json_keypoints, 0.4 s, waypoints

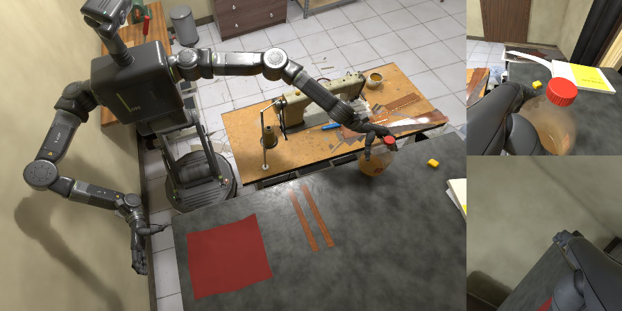R 615 -57 162, 59 81 -1, 81 -59 0, 96, tips 15 -36 107, 21 130 107, 4 130 108, -13 131 104, -30 123 86. L 512 813 152, 74 5 -67, 7 -100 0, 93, tips 15 10 123, 21 -100 126, 4 -96 126, -12 -97 121, -28 -98 106. Camera 862 275 1039, -51 1 -86, 25 96 -14
{"right": {"points": [544.3, -154.4, 163.0, 567.8, -23.2, 162.1, 661.7, -91.4, 161.8], "thumb": [14.6, -36.1, 106.8], "index": [21.2, 130.0, 106.8], "middle": [3.8, 130.4, 107.8], "ring": [-12.7, 130.7, 104.3], "little": [-30.1, 123.3, 85.5]}, "left": {"points": [422.9, 806.6, 232.3, 515.9, 756.3, 152.3, 507.9, 869.2, 152.0], "thumb": [14.8, 10.4, 123.1], "index": [21.3, -99.9, 126.0], "middle": [4.0, -95.7, 125.6], "ring": [-12.4, -97.3, 121.4], "little": [-28.1, -97.7, 105.7]}}

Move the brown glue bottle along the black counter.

{"right": {"points": [544.5, -154.2, 162.8, 568.0, -23.0, 161.9, 661.9, -91.1, 161.8], "thumb": [14.5, -36.0, 106.7], "index": [21.1, 129.3, 106.5], "middle": [3.9, 130.1, 108.0], "ring": [-12.6, 130.4, 104.7], "little": [-30.6, 124.9, 83.2]}, "left": {"points": [423.5, 806.9, 253.4, 515.8, 764.3, 173.1, 508.8, 861.7, 172.7], "thumb": [15.9, -30.8, 125.1], "index": [20.2, -77.1, 129.1], "middle": [4.1, -86.4, 125.4], "ring": [-12.4, -97.0, 121.4], "little": [-27.3, -98.8, 105.7]}}
